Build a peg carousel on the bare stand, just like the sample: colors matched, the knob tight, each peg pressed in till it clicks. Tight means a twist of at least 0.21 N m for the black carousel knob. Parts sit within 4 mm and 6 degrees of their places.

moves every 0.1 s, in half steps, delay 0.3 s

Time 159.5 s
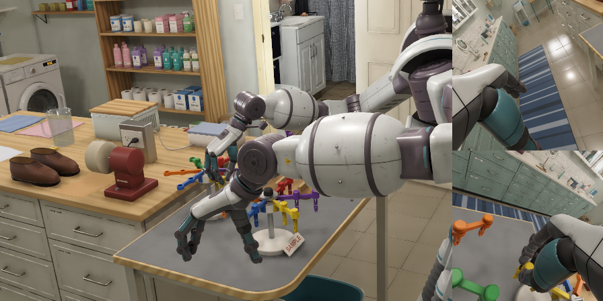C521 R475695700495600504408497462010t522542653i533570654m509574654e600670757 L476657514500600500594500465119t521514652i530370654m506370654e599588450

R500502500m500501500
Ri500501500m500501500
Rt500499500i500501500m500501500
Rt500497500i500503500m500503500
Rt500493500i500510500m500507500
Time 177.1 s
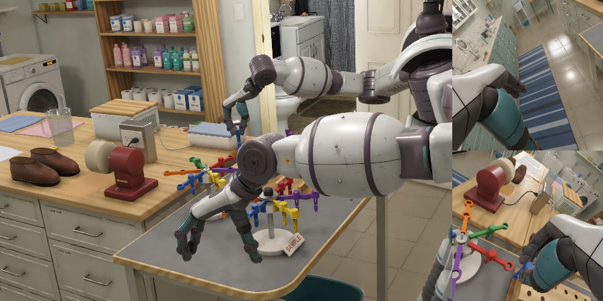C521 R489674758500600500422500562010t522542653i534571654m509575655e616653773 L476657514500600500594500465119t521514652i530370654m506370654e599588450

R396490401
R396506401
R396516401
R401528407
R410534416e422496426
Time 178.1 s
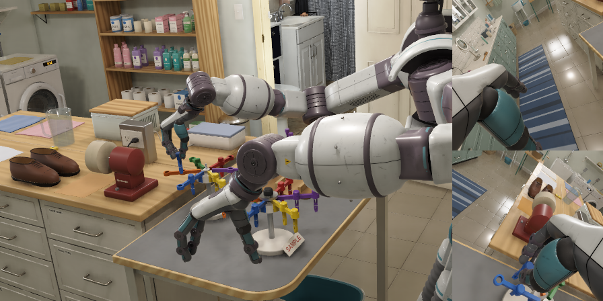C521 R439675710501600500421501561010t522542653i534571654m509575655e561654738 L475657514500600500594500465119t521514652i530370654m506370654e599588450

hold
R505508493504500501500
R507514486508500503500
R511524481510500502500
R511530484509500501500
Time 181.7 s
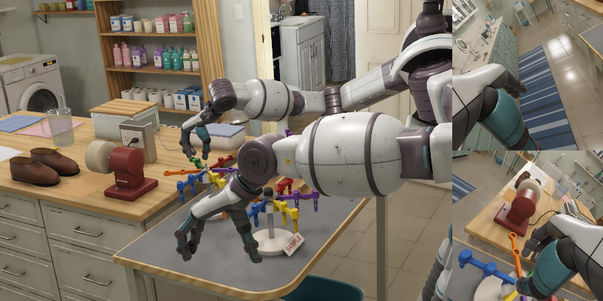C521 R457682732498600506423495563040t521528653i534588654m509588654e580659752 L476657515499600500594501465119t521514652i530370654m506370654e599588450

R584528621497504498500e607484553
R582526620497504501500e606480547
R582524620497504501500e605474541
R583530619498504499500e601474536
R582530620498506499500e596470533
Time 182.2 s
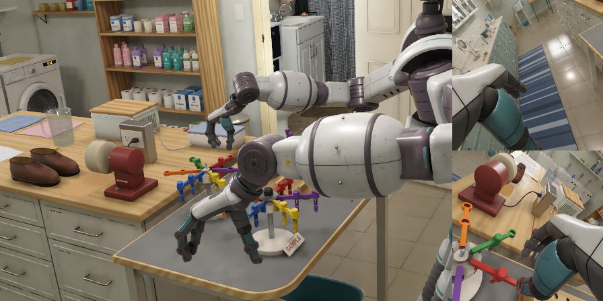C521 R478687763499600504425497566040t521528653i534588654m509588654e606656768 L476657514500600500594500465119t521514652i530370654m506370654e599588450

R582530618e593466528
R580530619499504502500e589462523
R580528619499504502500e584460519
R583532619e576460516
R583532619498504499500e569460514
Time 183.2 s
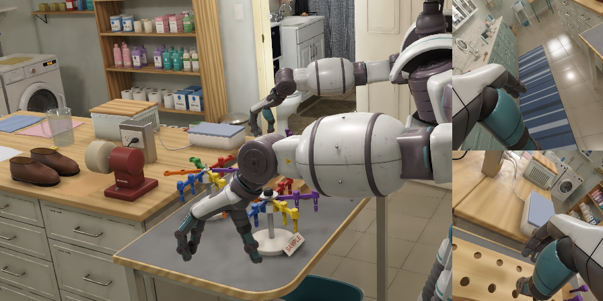C521 R520702823500600502430499571040t521528653i534588654m509588654e650639781 L476657514499600500594501465119t521514652i530370654m506370654e599588450

R582534618500504500500
R578534612500504500500
R571536601500504500500
R554532576500504500500
R535524551
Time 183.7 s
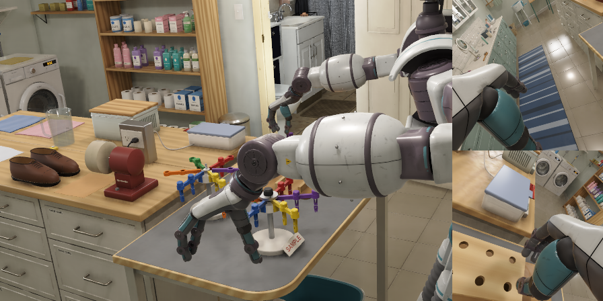C521 R541709854500600500432500573040t521528653i534588654m509588654e658633782 L476657514500600500594500465119t521514652i530370654m506370654e599588450

R516514523
hold
R498500499
hold
R500502500t500503500i500499500m500499500
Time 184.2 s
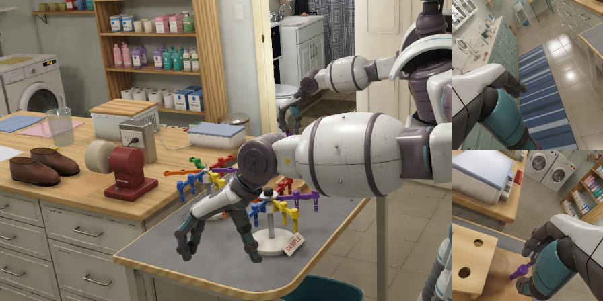C521 R551716868500600500433500574040t521528653i534588654m509588654e657635782 L476657514500600500594500465119t521514652i530370654m506370654e599588450

R498512499t500506500i500496500m500496500
R497522501500502500500
R496524502t500505500i500496500m500496500
R498518503t500504500i500496500m500496500
R497510501t500504500i500496500m500496500
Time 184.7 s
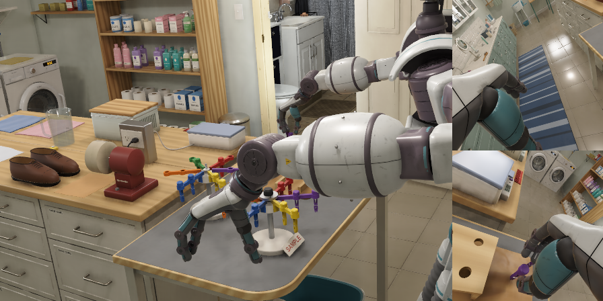C521 R551717868500600500433500575034t522531653i534586654m509586654e657636782 L476657514500600500594500465119t521514652i530370654m506370654e599588450

Rt500504500i500496500m500496500
Rt500504500i500496500m500496500
Rt500504500i500496500m500496500
Rt499504500i500496500m500496500
Rt499504500i500496500m500496500
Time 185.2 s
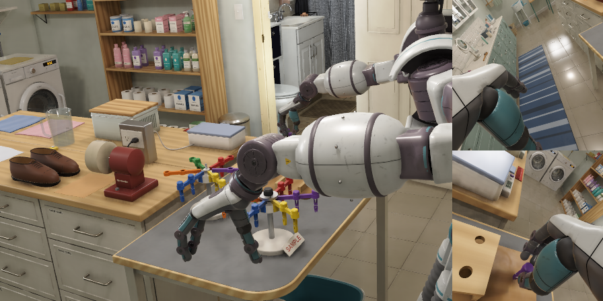C521 R550720868500600500434500575022t522538653i534580654m509580654e655638781 L476657514500600500594500465119t521514652i530370654m506370654e599588450

Rt500502500i500496500m500499500
Rt500499500i500495500m500501500
Ri500495500
R500500500t500505498i499499499m500498499
R500488500t501511497i499499499m500495499
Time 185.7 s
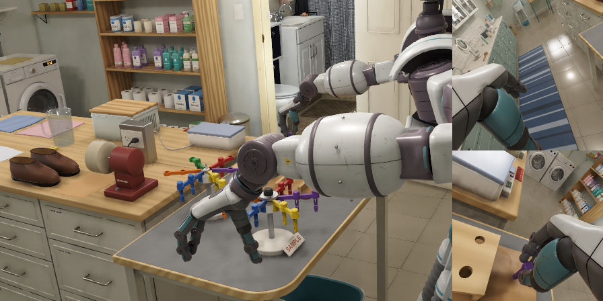C521 R550720868500600500434500575014t521541654i534574655m509576655e655638781 L476657514500600500594500465119t521514652i530370654m506370654e599588450

R500472500t501510498i499500499m500496499
R500444500i499497499m500496499
R499428497t501509498i499496499m500495498
R493420483500502500500t501510497i499495498m500494498
R481428460500504500500
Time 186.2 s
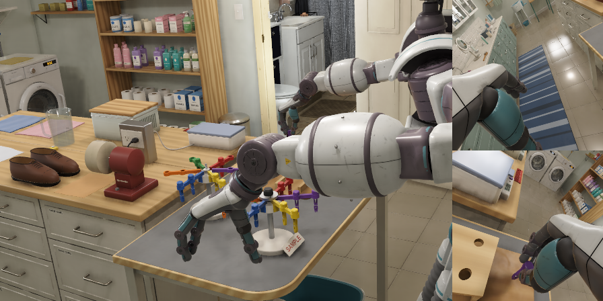C521 R550716868500600500434500575012t521543653i534574655m509576655e656637782 L476657514500600500594500465119t521514652i530370654m506370654e599588450

R463444430500508500500
R448460403498510499500t501512496i499495498m499494497e507478505
R439472385498512499500t501513496i499494498m499493497
R436474378498512499500
R433476376498514499500
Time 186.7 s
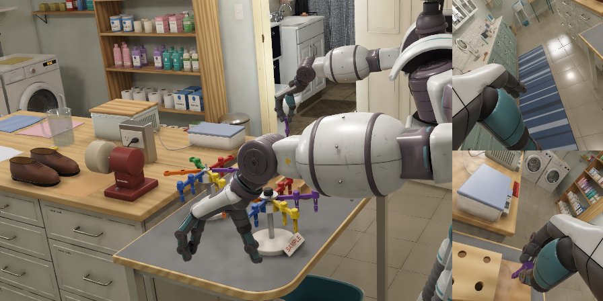C521 R545699858499600501437499578011t522543653i534573654m509576655e661628783 L476657514500600500594500465119t521514652i530370654m506370654e599588450

R433476376498514499500
R433476376498514499500
R433478376498512499500
R433478376501512498500
R434478374499512497500e425548489
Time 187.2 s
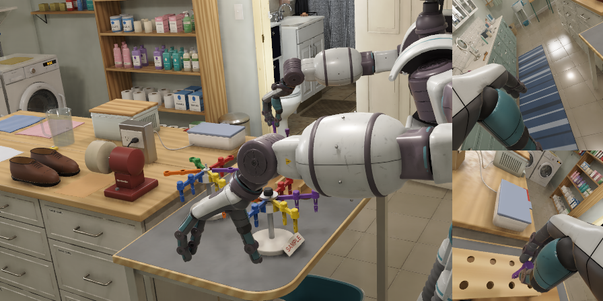C521 R529693827500600500447499585011t522543653i534573654m509576654e658630783 L476657514500600500594500465119t521514652i530370654m506370654e599588450

R434476374498514499500e415548485
R433476376498514499500e406550478
R433478373499512497500e396552471
R433478373499512497500e389548467
R433480373499512497500e383546462
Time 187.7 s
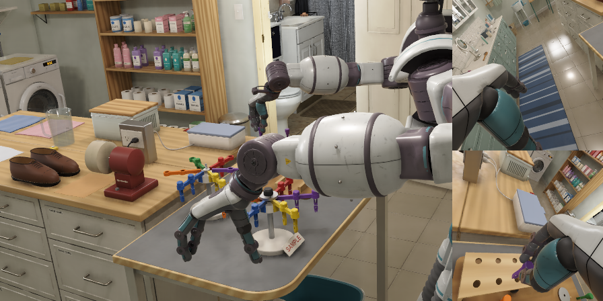C521 R513687795499600500458499591011t522543653i534573654m509576654e642642781 L476657514500600500594500465119t521514652i530370654m506370654e599588450

R433478373499512497500e380540456
R433478373499512497500e376534448
R432476377499514497500e376526443
R442482391499512497500e391518446
R450484407499508497500e410482472
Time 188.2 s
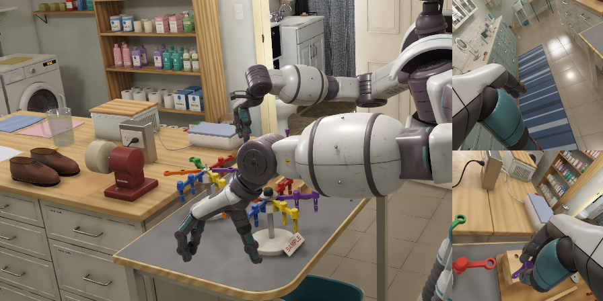C521 R496681764499600501468499595011t522543653i534573654m509576654e615654772 L476657514500600500594500465119t521514652i530370654m506370654e599588450

R457484422500506500500e426436497
R467486438500506500500e440422509
R478490455498506499500e455438505
R490498476e477468501
R495498494
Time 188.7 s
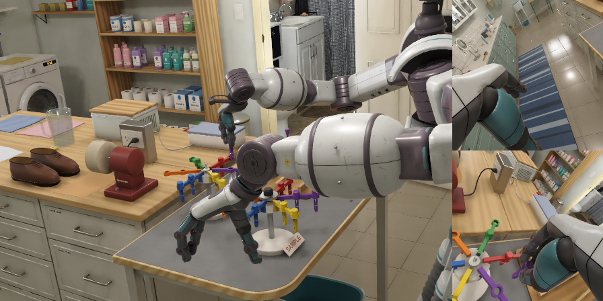C521 R483677739500600501477499597011t522543653i534573654m509576654e590652763 L476657514500600500594500465119t521514652i530370654m506370654e599588450

hold
hold
hold
hold
hold
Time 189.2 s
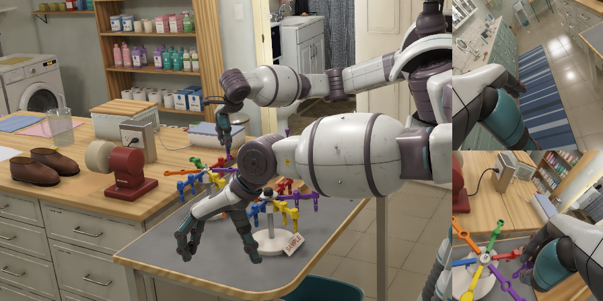C521 R481676735500600500479500598011t522543653i534573654m509576654e584644763 L476657514500600500594500465119t521514652i530370654m506370654e599588450

R500498500
hold
Rt500512497m500492497
hold
hold
R502504494502500501500
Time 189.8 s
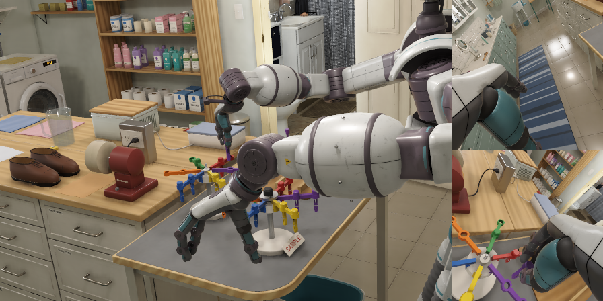C521 R481676735500600500479500598011t522543653i534573654m509576654e584644763 L476657514500600500594500465119t521514652i530370654m506370654e599588450

R505512486506500502500e499496502
R506522480508500503500e497496501
R506528477509500504500e497500498
R505538482506500502500e499510494
R501546491e502516494
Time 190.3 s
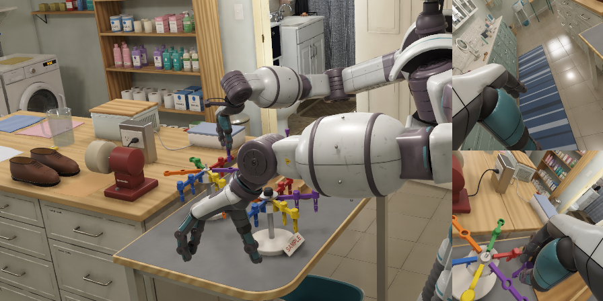C521 R482677733499600503479497598011t521543653i534573654m509575654e584644763 L476657514500600500594500465119t521514652i530370654m506370654e599588450

R498554499e506522495
R497560501e507524493
R499554502e506520495
R500536500
R500516500
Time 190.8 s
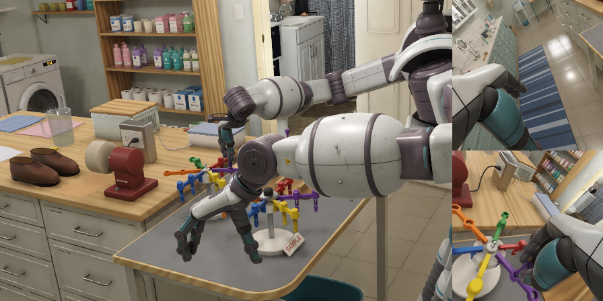C521 R482688730498600506479494598011t521543653i534573654m509575654e584646762 L476657514500600500594500465119t521514652i530370654m506370654e599588450

hold
hold
hold
hold
Rt500513496i499495499
R500502500
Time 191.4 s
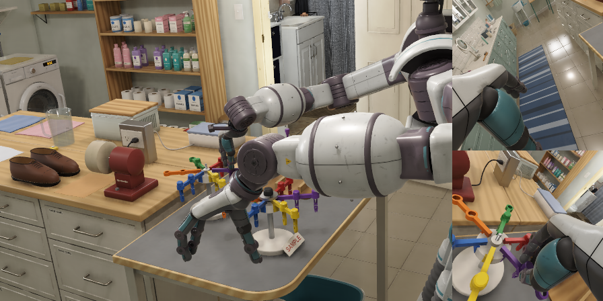C521 R482695731498600506479494598011t521543653i534573654m509575654e585650762 L476657514500600500594500465119t521514652i530370654m506370654e599588450

hold
hold
hold
Rt500508498i500497499m500495498
R500502500t500502500i500499500m500499500
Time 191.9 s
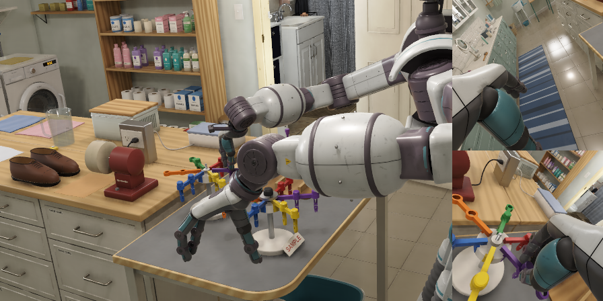C521 R482695731498600506479494598011t521543653i534573654m509575654e586650761 L476657514500600500594500465119t521514652i530370654m506370654e599588450

Rt500499500i500501500m500501500
hold
Rt500500499i500501500m500501500
Rt500499500i500501500m500501500
Rt500496500i500504500m500504500
R500498500t500491500i499509500m500508500
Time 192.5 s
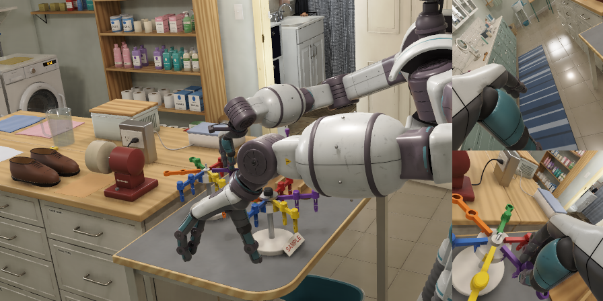C521 R482695731498600506479494598014t521541654i534574655m509577655e586650761 L476657514500600500594500465119t521514652i530370654m506370654e599588450

R500486500t500490500i500511500m500510500
R502472501t500490500i500510500m500509500
R505456506m500504500
R516448516500498500500
R538460541500496500500m500499500e543472537
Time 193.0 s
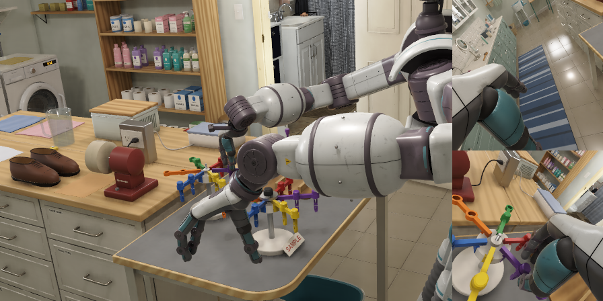C521 R482694731498600506479494598033t521532653i534584655m509586655e585650762 L476657514500600500594500465119t521514652i530370654m506370654e599588450

R560482564500494500500e577472551
R582506586498490499500e609476561
R592518596498490499500e629474560
R597526599498490499500e639468555
R594522599498490499500e639460548
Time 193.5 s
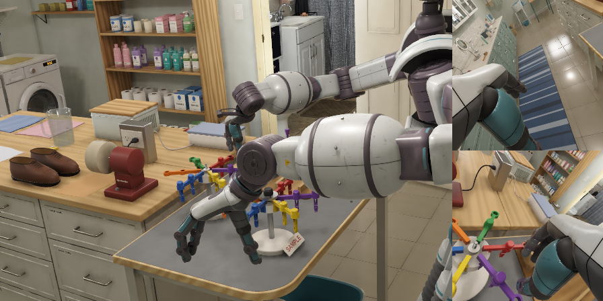C521 R491685740498600506476493597040t521527653i534588655m509588655e593644768 L475658514500600500594500465119t521514652i530370654m506370654e599588450

R597526599497488498500e640454541
R597528599497490498500e640448534
R596522601497490501500e635438523
R596522601499490502500e629432514
R597526599498488499500
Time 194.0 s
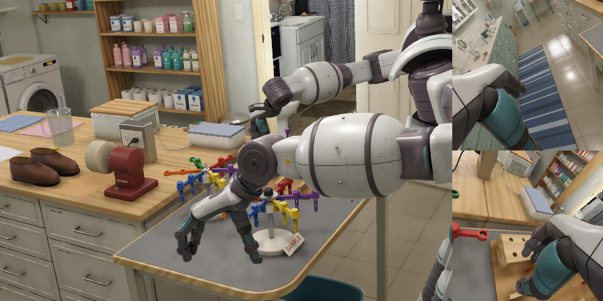C521 R515692765499600505466495594040t521527653i534588655m509588655e627636782 L476658514500600500594500465119t521514652i530370654m506370654e599588450

R595526598498490499500
R594524599497490501500
R594524599497490501500
R596526601497490501500
R596526601499490502500
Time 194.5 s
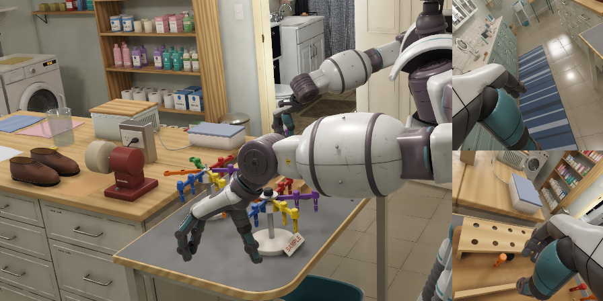C521 R539698790500600504457497590040t521527653i534588655m509588655e659619785 L476657514499600500594501465119t521514652i530370654m506370654e599588450

R597526599499490502500
R597524599498490499500
R596524601498490499500
R594528599497490501500
R590534592499490502500e528476488
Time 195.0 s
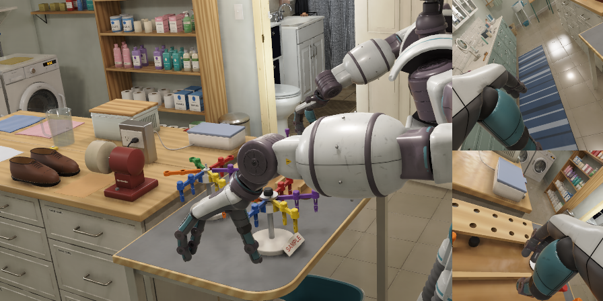C521 R564704815499600502449498586040t521527653i534588655m509588655e680601782 L476657514500600500594500465119t521514652i530370654m506370654e599588450

R579538582499492502500e517490493
R558536560500494500500
R539532539500496500500
R516518516
R504506505
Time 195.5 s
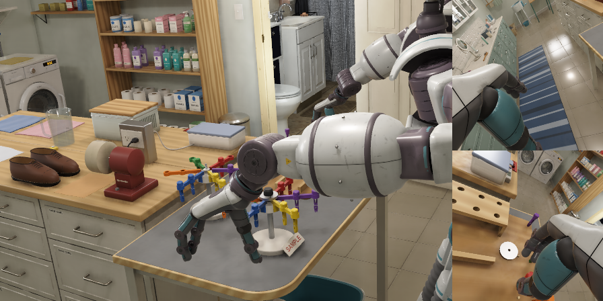C521 R586712839499600500442500581040t521527653i534588655m509588655e688593779 L476657514499600500594501465119t521514652i530370654m506370654e599588450

hold
hold
R500512500t500503500i500498500m500498500
R497524501t500506500i500495500m500495500
R497528501499500497500m500495500
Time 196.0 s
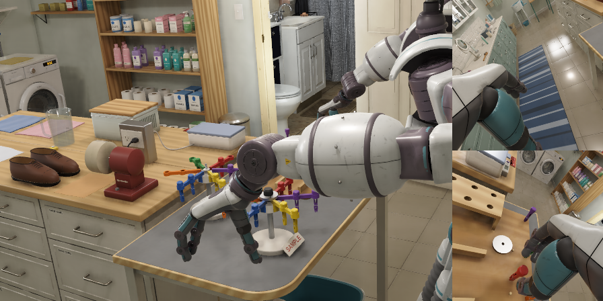C521 R589715842499600500441500580040t521527653i534588655m509588655e687593779 L476657514500600500594500465119t521514652i530370654m506370654e599588450

R497522501t500505500i500495500m500495500
Rt500505500i500495500m500495500
Rt500505500i500495500m500495500
Rt500505500i500495500m500494500
R500500500t500505500i500495500m500494500
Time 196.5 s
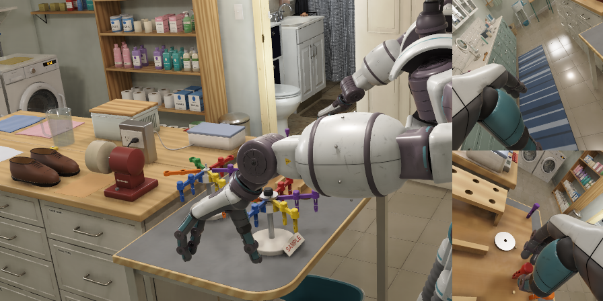C521 R589720842501600500441500580028t521534653i534582655m509582655e685596780 L476657514500600500594500465119t521514652i530370654m506370654e599588450

Rt500505500i500495500m500494500
Rt500502500i500495500m500494500
Rt500500499i500495500m500500499
Ri500495500
Ri500494500
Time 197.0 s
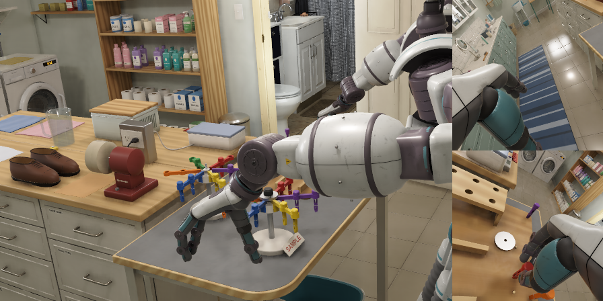C521 R589720842501600500441500580014t521540654i534575655m509575655e685596780 L476657514500600500594500465119t521514652i530370654m506370654e599588450

Rt500506499i499499499m500496499
R500488500t501511498i499498498m500494499
R498470499t501513497i499498498m500493498
R492448494t501511497i499496498
R479434485500498500500
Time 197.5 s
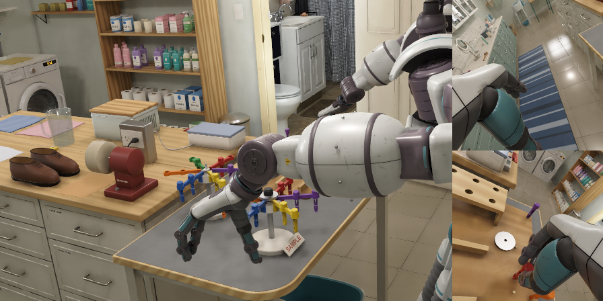C521 R589720842501600500441500580012t521539653i534570655m509574654e685596780 L476657514500600500594500465119t521514652i530370654m506370654e599588450

R452436464500496500500i499496499
R424444448500494500500m499493497
R400456430500492500500
R388460422500492500500t501512497i499495498m499492497
R382462418498492499500t501513497i499494498
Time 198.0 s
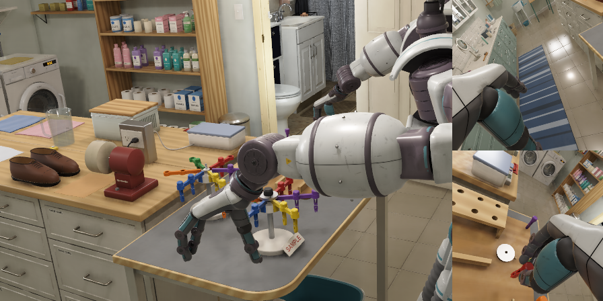C521 R582707837500600500439500579011t522541653i534571654m510574655e688591779 L476657514500600500594500465119t521514652i530370654m506370654e599588450

R383462419498492499500t501514496m499491496
R385462417500490500500
R386464418500490500500
R385462417500490500500
R383464419500492500500
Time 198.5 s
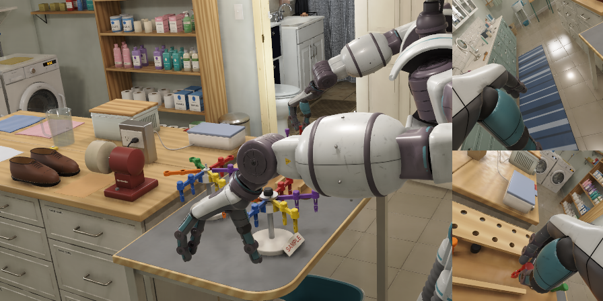C521 R554697817501600500434500575010t522541653i534570654m509574655e680600782 L476657514500600500594500465119t521514652i530370654m506370654e599588450

R382464418500492500500t500509497i499497499m500493497e407560511
R383464416500492500500t500510497i499496499
R385462417500490500500
R385464417500490500500t500512497m500492497
R383462419500492500500t500509498i499497499m500493498
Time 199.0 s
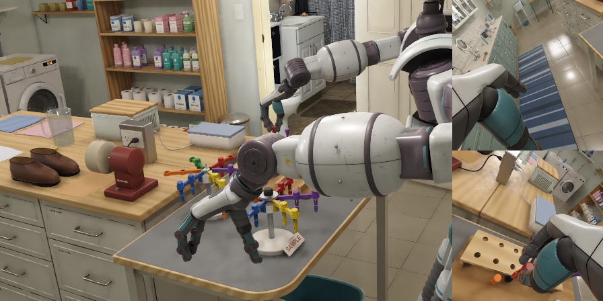C521 R524687796501600500428500570010t522541653i533570654m509574655e660617786 L476657514500600500594500465119t521514652i530370654m506370654e599588450

R385464420500492500500m500493497
R389472421500492500500e382530481
R398480426502492501500t500510497e391522478
R421490442502494501500e417516479
R449498462
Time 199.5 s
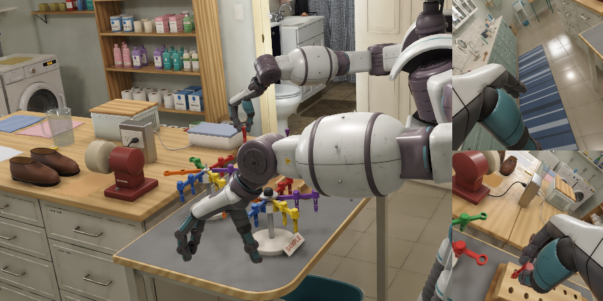C521 R495678775501600500423501564011t522540653i533570654m509573655e631630784 L476657514500600500594500465119t521514652i530370654m506370654e599588450

R477502484499498502500t500511497m499493497
R495504494t500510497
Ri500497499
hold
R500502500
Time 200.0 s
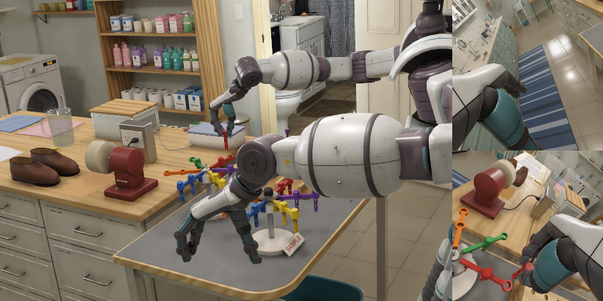C521 R480676764501600500421501561011t522541653i533570654m509573655e612634779 L476658514500600500594500465119t521514652i530370654m506370654e599588450

R505506496503500502500
R511512491506500502500
R516522487506500502500
R515528489
R508540491502500501500
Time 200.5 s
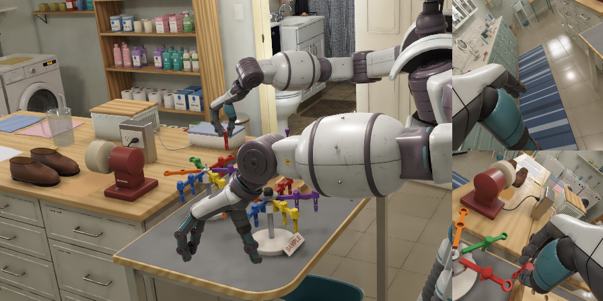C521 R481677764499600501421499561010t522541653i534570654m509573655e612634779 L476657514500600500594500465119t521514652i530370654m506370654e599588450

R502548497
R497556498
R498556499
R499546497
R500528500e501504498
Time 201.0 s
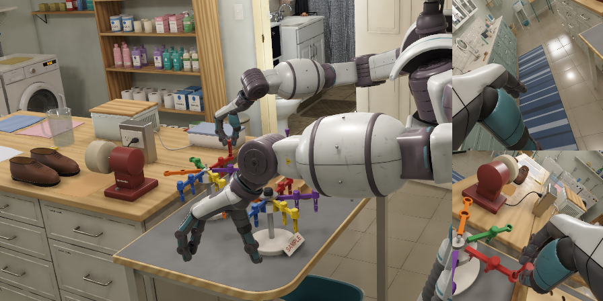C521 R483687762499600504421497561010t522541653i534570654m509573655e615637779 L476657514500600500594500465119t521514652i530370654m506370654e599588450

R500512500
hold
hold
R500502500t500505499i500499499m500496498
Rt500501500i500499500m500499500
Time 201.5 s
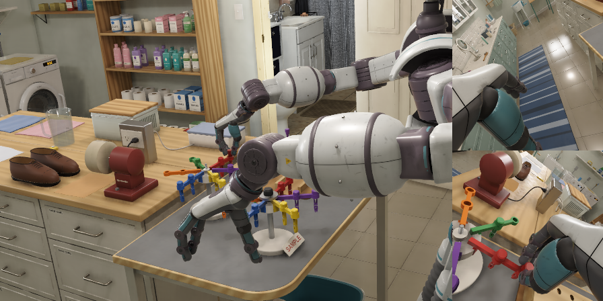C521 R483695762499600504421497561010t522541653i534570654m509573655e615640778 L476657514500600500594500465119t521514652i530370654m506370654e599588450

R500502500t500499500i500501500m500501500
hold
Rt500499500i500502500m500501500
Ri500502500m500501500
Rt500495500i500506500m500506500
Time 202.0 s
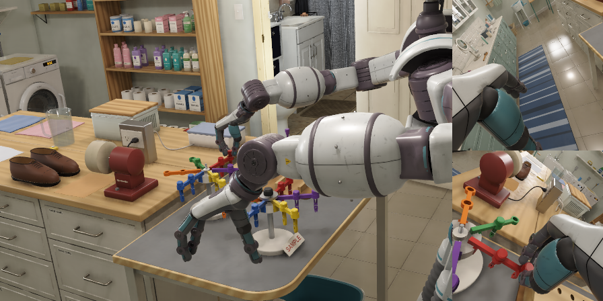C521 R483695762499600504421497561013t521539653i534571654m509575655e615640778 L476657514500600500594500465119t521514652i530370654m506370654e599588450

R500498500t500492500i500511500m500510499
R500488500t500490499i500513500m500511499
R501472503t500492500i500511500m500508500
R504454508t500496500
R511448520500502500500
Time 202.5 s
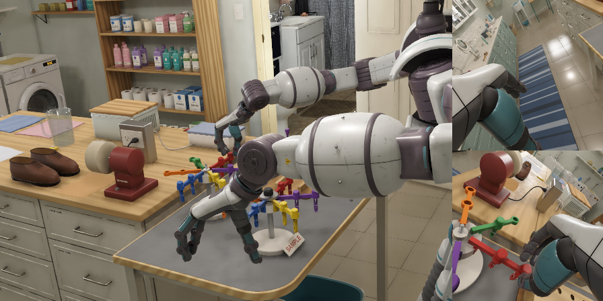C521 R483695762499600504421497561028t521533653i534580654m509583654e615640778 L476657514500600500594500465119t521514652i530370654m506370654e599588450

R525462544500506500500
R540484572500508500500
R554508598500510500500e564474520
R561520613497512501500e571472520
R566528619497514501500e572474516
